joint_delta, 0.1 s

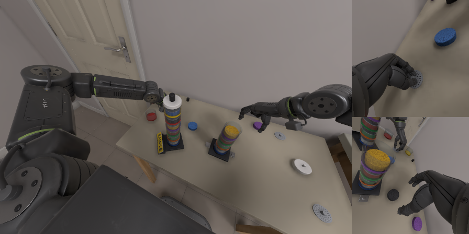R joints 119 45 -122 109 109 -37 -5, 503 -99 132, 0 0 -100, 50 86 0, 66, tips 12 0 104, 20 79 105, 5 79 105, -9 34 56, -18 33 50. L joints 101 65 -121 111 71 -34 26, 514 246 15, 0 -1 -100, -87 50 0, 5, tips 13 -29 104, 20 -45 105, 5 -47 105, -9 -34 51, -18 -33 46. Torso joints 621. Base. Camera 123 35 489, 59 29 -75, 44 -90 0

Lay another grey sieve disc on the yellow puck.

R500500500500500500500501t500500500m500500500r500500500l500500500 L510498505501511486498495t501493498i499503499m500504498r500500499l500500499 B500500500
